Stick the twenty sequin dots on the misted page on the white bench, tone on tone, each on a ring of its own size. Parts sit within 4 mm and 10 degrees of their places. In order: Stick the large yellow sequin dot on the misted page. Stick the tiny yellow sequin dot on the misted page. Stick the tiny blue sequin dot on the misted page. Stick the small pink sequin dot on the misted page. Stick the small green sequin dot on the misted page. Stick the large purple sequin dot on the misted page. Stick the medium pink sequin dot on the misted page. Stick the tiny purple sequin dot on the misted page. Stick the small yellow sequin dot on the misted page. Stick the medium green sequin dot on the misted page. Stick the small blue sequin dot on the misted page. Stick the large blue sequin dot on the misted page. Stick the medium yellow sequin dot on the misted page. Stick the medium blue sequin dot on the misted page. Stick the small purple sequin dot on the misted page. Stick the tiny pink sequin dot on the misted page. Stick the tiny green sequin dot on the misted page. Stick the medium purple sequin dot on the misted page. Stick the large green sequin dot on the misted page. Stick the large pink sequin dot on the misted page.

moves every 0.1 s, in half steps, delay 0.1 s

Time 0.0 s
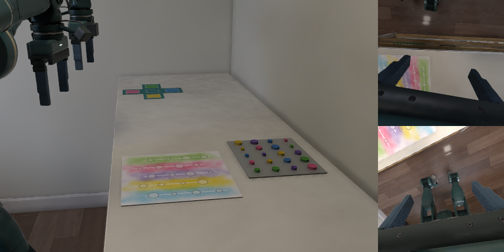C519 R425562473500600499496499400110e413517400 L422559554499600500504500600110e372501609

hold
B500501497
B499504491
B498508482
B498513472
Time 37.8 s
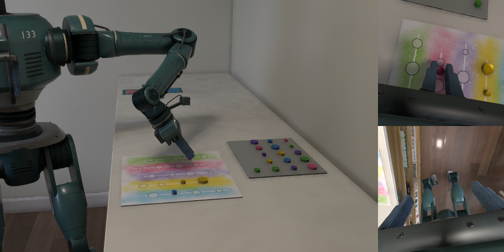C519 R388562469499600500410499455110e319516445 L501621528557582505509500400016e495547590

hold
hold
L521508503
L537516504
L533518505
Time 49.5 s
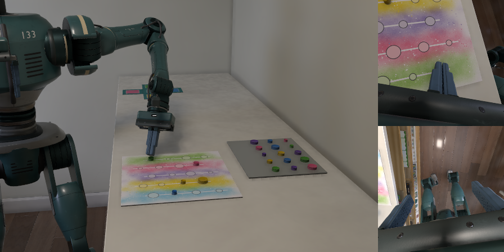C519 R388562469499600500410499456110e319516445 L469623536485582444403500526000e466541631

hold
hold
L500504500
L500508500
L500510500
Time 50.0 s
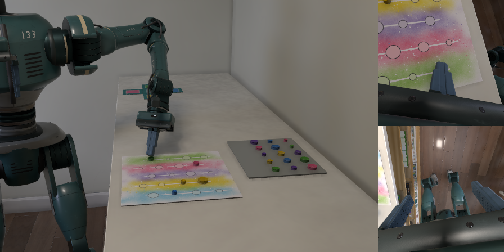C519 R388562469499600500410499456110e319516445 L469623536485582444403500526000e466541631

L500510500
L500508500
hold
L500498502
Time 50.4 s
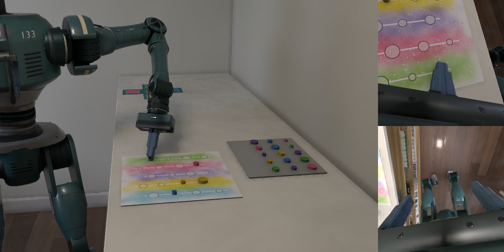C519 R388562469499600500410499455110e319516445 L469624536485581444403501526000e467542630

L502484502
L511472504500494500500
L520470509500488500539
L537478516500480500500e471498519
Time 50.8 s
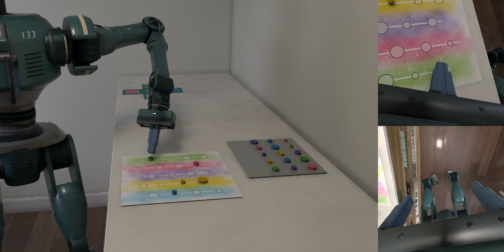C519 R388562469499600500410499456110e319516445 L471620536487582444403500523000e465541632

L552488520500472500500e472502517
L565492524500464500500e476500514
L569494527500460500500e480496512
L574494530500460500500e483496509
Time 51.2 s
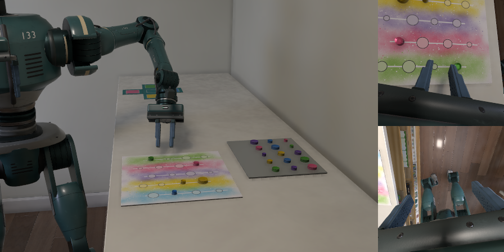C519 R388562469499600500410499456110e319517445 L482618540499582442400500502034e459541635

L574496530500460500500e489498506
L574498530500460500500e494500503
L574498530500460498500e494506503
L574498530500460498500
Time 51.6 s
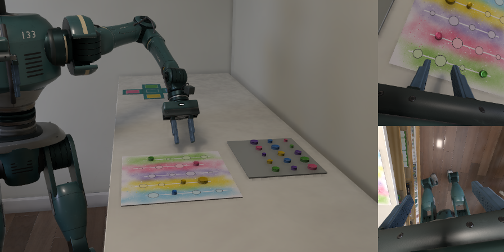C519 R388562469499600500410499455110e319516445 L498617547515582445404500473039e457540637

L572498530500460500500
L572498530500460500500
L574500530500458500500e510514496
L574500530500458500500e513518494
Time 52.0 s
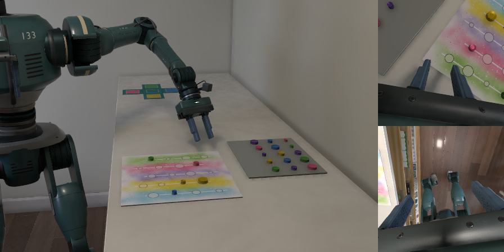C519 R388562469499600500410499456110e319517445 L514617553531582451416500446039e457541636

L572500530500460500500e515522493
L570502531502460500500
L570502531502460500500
L572502530500460498500
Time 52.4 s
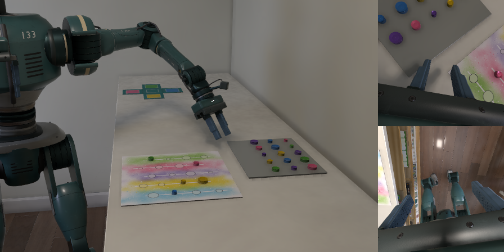C519 R388562469499600500410499456110e319516445 L529617559544582463435500424039e460545635

L572502532500460498500
L572504530500458500500
L570504531500460500500e531518477
L563506528500464500500
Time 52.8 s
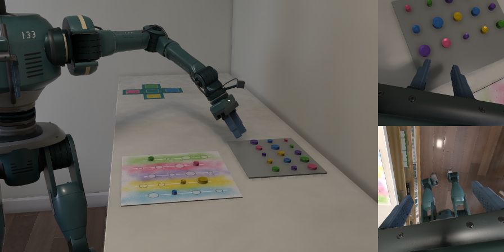C519 R388562469499600500410499456110e319516445 L544618565553582478461500408039e466548631

L555506525500468500500
L541506517500476500500
L528506511502484500500
L513504506502492498500
